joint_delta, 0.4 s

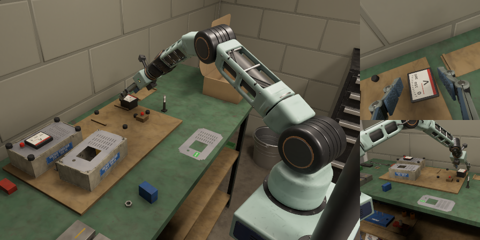R joints 10 64 -10 59 61 24 113, 850 -148 85, 69 8 -72, 11 -99 0, 78. Torso joints 398. Base. Camera -85 584 691, 55 -64 -53, -74 -67 5

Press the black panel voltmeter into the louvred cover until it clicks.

R506518513493508487483500
